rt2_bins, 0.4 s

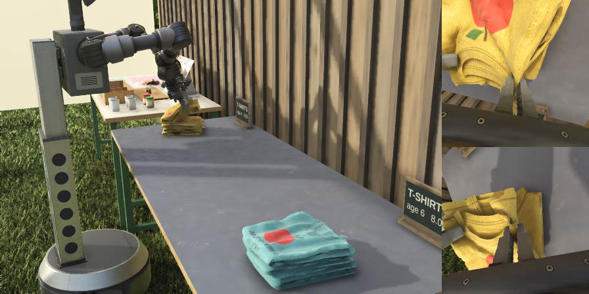R 541 -18 149, 46 14 -88, -28 -91 -30, 8. L 600 97 150, 19 -44 -88, 51 81 -30, 8. Base. Camera -309 -2330 673, 39 87 -29, 91 -42 -3

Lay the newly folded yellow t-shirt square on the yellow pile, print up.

0 141 122 108 138 150 129 236 141 122 108 138 149 130 237 128 128 128
